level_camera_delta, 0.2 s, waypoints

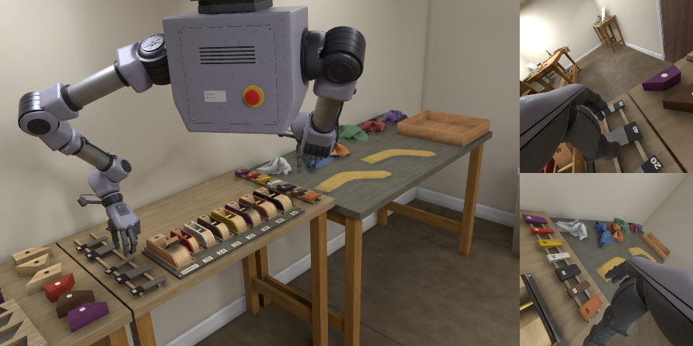R 128 681 1676, -6 100 -4, 38 6 92, 96, tips 15 -12 123, 26 105 124, 5 106 125, -16 106 122, -40 102 103. L -472 738 1229, -6 100 -7, -72 0 70, 49, tips 15 -15 124, 23 -79 125, 5 -79 125, -11 -40 66, -27 -38 59. Base. Camera 1698, -2 39 92, 100 6 0

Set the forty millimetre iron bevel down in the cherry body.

R500500500500500500500t500500500 L476517470504515496501t500500500i500499500m500500500r500500500l500500500 B500500500
